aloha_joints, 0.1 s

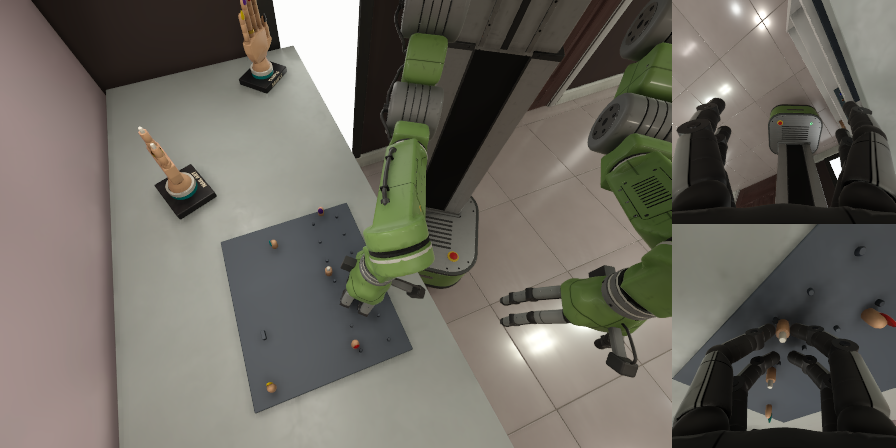R joints -2 22 11 73 119 135 134, 566 -227 31, -2 -17 -99, 99 -11 0, 15, tips 19 -17 146, 18 15 146, -18 12 146, -18 -13 146. L joints -11 13 38 61 120 147 -139, 562 106 101, 0 0 -100, 0 -100 0, 126, tips 18 74 147, 18 -74 147, -18 -74 147, -18 74 147. Torso joints 746. Base. Camera 752 -218 638, -47 -13 -87, -24 97 -1
[-0.188, 0.228, 0.664, 1.072, 2.098, 2.574, -2.426, 1.00, 0.018, 0.074, 0.147, 0.018, -0.074, 0.147, -0.018, -0.074, 0.147, -0.018, 0.074, 0.147, -0.028, 0.384, 0.184, 1.273, 2.082, 2.360, 2.344, 0.12, 0.019, -0.017, 0.146, 0.018, 0.015, 0.146, -0.018, 0.012, 0.146, -0.018, -0.013, 0.146, 0.746, 0.000, 0.000, 0.000]

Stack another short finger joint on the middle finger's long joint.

[-0.188, 0.228, 0.664, 1.073, 2.098, 2.574, -2.426, 1.00, 0.018, 0.074, 0.147, 0.018, -0.074, 0.147, -0.018, -0.074, 0.147, -0.018, 0.074, 0.147, -0.025, 0.381, 0.198, 1.276, 2.063, 2.387, 2.325, 0.08, 0.019, -0.013, 0.145, 0.018, 0.009, 0.144, -0.018, 0.008, 0.145, -0.018, -0.009, 0.145, 0.746, 0.000, 0.000, 0.000]
